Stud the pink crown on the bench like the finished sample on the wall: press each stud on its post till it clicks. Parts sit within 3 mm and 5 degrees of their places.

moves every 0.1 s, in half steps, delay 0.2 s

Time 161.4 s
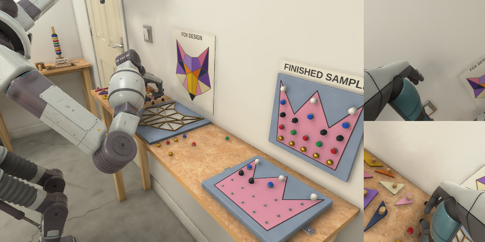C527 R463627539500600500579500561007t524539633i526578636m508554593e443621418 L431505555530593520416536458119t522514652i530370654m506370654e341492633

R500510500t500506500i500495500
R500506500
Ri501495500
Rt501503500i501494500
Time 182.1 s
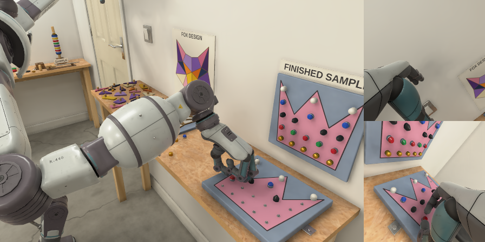C527 R535621387500600500580500440004t524540633i526576635m509554591e417590342 L431505555530593520416536458119t522514652i530370654m506370654e341492633

Rt500502500i500496500
R500500498t500502500i500496500
R500502498t500503500i500495500
R500504500t500504500
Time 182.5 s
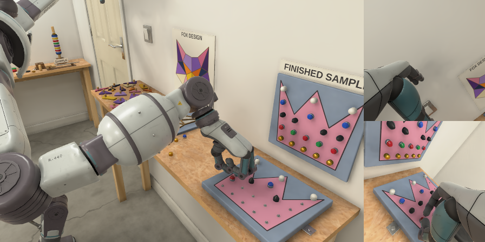C527 R535619387500600500580500440000t524544633i527570635m509554593e417589342 L431505555530593520416536458119t522514652i530370654m506370654e341492633

R500506500t500504500i500496500
R500510500t500504500i500498500
R500516500t500504500
R500522500t500500499
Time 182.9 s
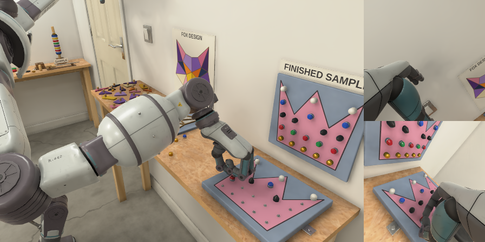C527 R535621387500600500580500440000t524548633i528566635m509554593e417590342 L431505555530593520416536458119t522514652i530370654m506370654e341492633

R498532500t501502499i501497499m500500498
R500540500t501505498i501494498m500499496
R500546500t501507497i501492497
Rt501507498i501493498m500500496
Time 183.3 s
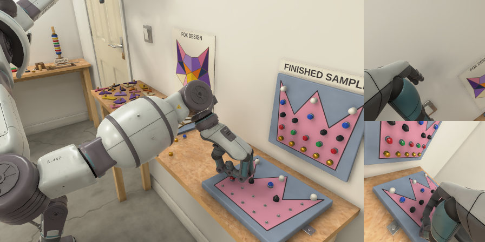C527 R535622386501600500580499440000t524549631i528565633m509554591e416591342 L430504555530593520416536458119t522514652i530370654m506370654e341492633

Rm500500496
R498542502m500500496
Rm500500496
R498540500
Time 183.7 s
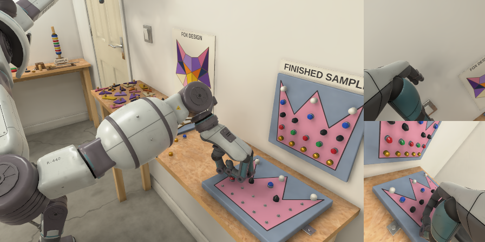C527 R535622386502600500580499440000t524549631i528564632m509553586e416591342 L430505556530593520416536458119t522514652i530370654m506370654e341492633

R498524500m500500496
R498504504
R501484518500498502500t501502500i500498500m500500501
R502466538502498498500t501495501i499507501m500500507e520490507
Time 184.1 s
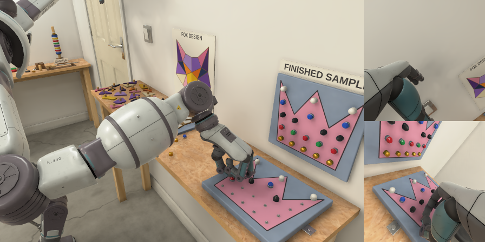C527 R535621387500600500580500440000t524550632i528564634m509553581e416591342 L431505555530593520416536458119t522514652i530370654m506370654e341492633

R503466566504498496500t500490501i498513501m500500508
R504482590506496496500i498512501m499501508
R508496602508496496500m499501506
R510500602508496494500
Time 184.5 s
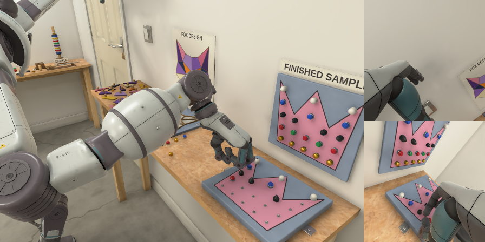C527 R535616400502600503581500441003t524541633i527575635m509553589e422592347 L431504555530593520416536458119t522514652i530370654m506370654e341492633

R508502602508496494500t500499500
R506502602508494496500
R506502600510494496500
R506506596510496494500e526528555
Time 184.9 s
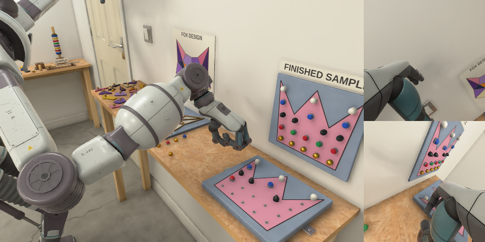C527 R537616422506599509583500444007t524539633i526578635m508554593e430600359 L431505555530593520416536458119t522514652i530370654m506370654e341492633

R506512584508498496500
R505514570506496496500
R504514554
R502510538504498498500
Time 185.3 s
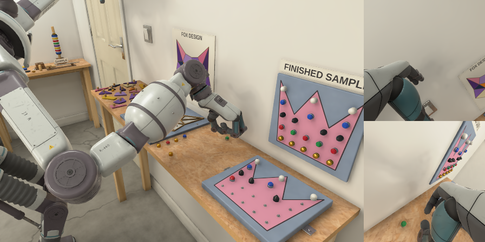C527 R539618443509598515585500447007t524539633i526578635m508554593e435606371 L431505555530593520416536458119t522514652i530370654m506370654e341492633

R501506520
hold
hold
hold
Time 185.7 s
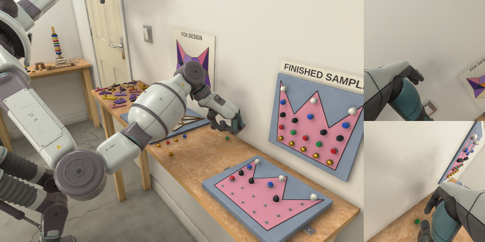C527 R539619447510598516585500447007t524539633i526578635m508554593e436608374 L431505555530593520416536458119t522514652i530370654m506370654e341492633

hold
R507516512
R513534521
R511538518
R504534506
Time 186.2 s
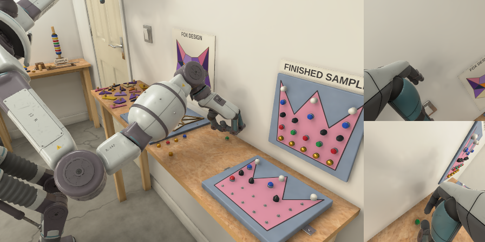C527 R540622448510598516585500447007t524539633i526578635m508554593e436610377 L431505555530593520416536458119t522514652i530370654m506370654e341492633

R500524500
R498516498t500502500i500498500
R500508498t500505500i500495500
R500506500t500505500
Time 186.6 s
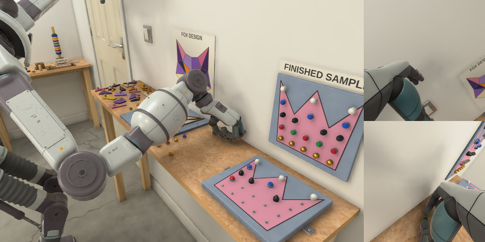C527 R541628450510598516585500447007t524539633i526578635m508554593e434612377 L431505555530593520416536458119t522514652i530370654m506370654e341492633

Ri501495500
Rt500500499i500498499
Rt501503497i501495497m500500497
Rt501508496i501491495m500499496
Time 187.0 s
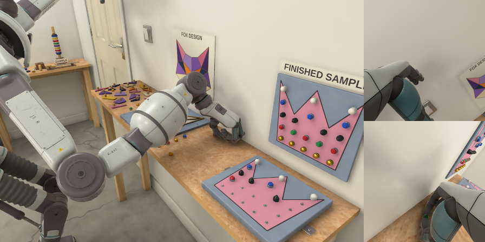C527 R541629450510598516585500447001t524542633i527574636m508554593e434612377 L431505555530593520416536458119t522514652i530370654m506370654e341492633

R502498500t502510496
R502486500i502491496m501500496e506490496
R500470498t502510496m501500496
R499456484500498500500i502490496m500500496
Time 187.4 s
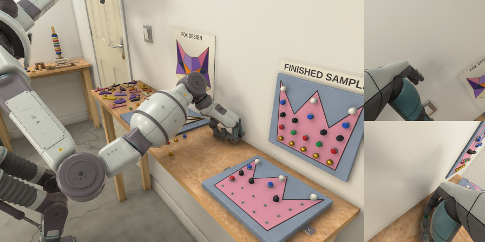C527 R541629450510598516585500447000t524543632i527573635m508553589e435611377 L431505555530593520416536458119t522514652i530370654m506370654e341492633

R500452464500496500500m500500496
R499462434500490500500
R498478410500486500500i501490495m500500496
R499490394500486500500e456458410
